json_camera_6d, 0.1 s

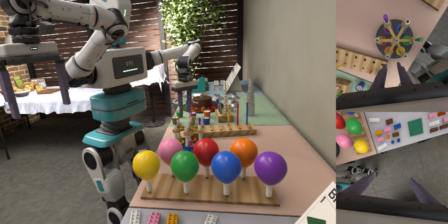R -340 -15 633, 8 95 29, -56 28 -78, 128. L 93 -5 1252, 5 94 34, -91 19 -38, 36. Base. Camera 550, -8 -95 -29
{"right": {"position": [-0.340, -0.015, 0.633], "rotation": [0.823, 0.098, -0.560, -0.562, 0.281, -0.777], "gripper": 0.128}, "left": {"position": [0.093, -0.005, 1.252], "rotation": [0.416, 0.288, -0.862, -0.908, 0.186, -0.376], "gripper": 0.036}, "base": [0.000, 0.000, 0.000]}

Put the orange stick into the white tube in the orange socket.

{"right": {"position": [-0.339, -0.015, 0.633], "rotation": [0.823, 0.098, -0.560, -0.563, 0.280, -0.778], "gripper": 0.128}, "left": {"position": [0.135, -0.012, 1.287], "rotation": [0.562, 0.286, -0.776, -0.827, 0.228, -0.514], "gripper": 0.036}, "base": [0.000, 0.000, 0.000]}
